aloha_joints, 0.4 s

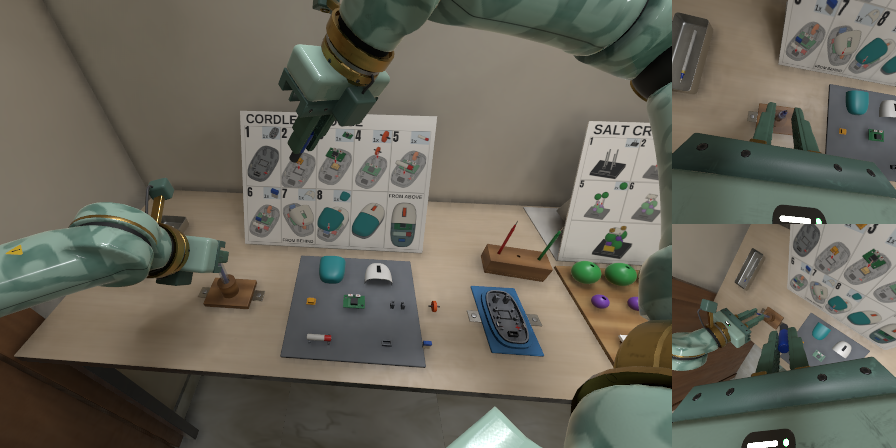R joints 129 56 -94 119 -108 86 -149, 496 -181 1130, 45 28 -85, 23 -95 -20, 13. L joints 97 23 -97 103 73 -66 -108, 559 -18 927, 49 -38 -79, -61 -79 0, 24. Torso joints 274. Base. Head -30 43. Camera 165 -41 1314, 63 -36 -68, -50 -87 0
[1.693, 0.401, -1.701, 1.796, 1.275, -1.150, -1.884, 0.21, 2.256, 0.975, -1.639, 2.080, -1.889, 1.505, -2.608, 0.12, 0.274, 0.000, 0.000, 0.000, -0.519, 0.754]

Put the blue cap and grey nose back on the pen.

[1.734, 0.453, -1.692, 1.884, 1.316, -1.183, -1.862, 0.21, 2.227, 0.830, -1.671, 1.982, -1.883, 1.544, -2.598, 0.00, 0.274, 0.000, 0.000, 0.000, -0.517, 0.754]
